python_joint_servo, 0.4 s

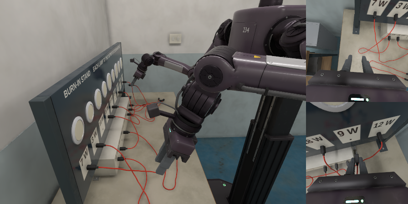R joints 21 24 24 79 -57 -63 41, 609 -474 194, 54 -9 -84, -16 -99 0, 12. L joints 41 82 -43 121 -71 -20 121, 466 345 258, 41 0 -91, 0 -100 0, 30. Torso joints 849. Base. Camera 495 670 596, -3 -90 -43, -100 3 -1
right.servo_j([0.363, 0.423, 0.423, 1.371, -0.994, -1.107, 0.719])
right.gripper.move(0.012)
left.servo_j([0.709, 1.423, -0.755, 2.106, -1.232, -0.357, 2.119])
left.gripper.move(0.030)
torso.move(0.849)
base.move(0.000, 0.000, 0.000)

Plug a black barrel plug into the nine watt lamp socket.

right.servo_j([0.481, 0.468, 0.360, 1.170, -1.011, -1.004, 0.574])
right.gripper.move(0.000)
left.servo_j([0.708, 1.427, -0.754, 2.109, -1.230, -0.355, 2.120])
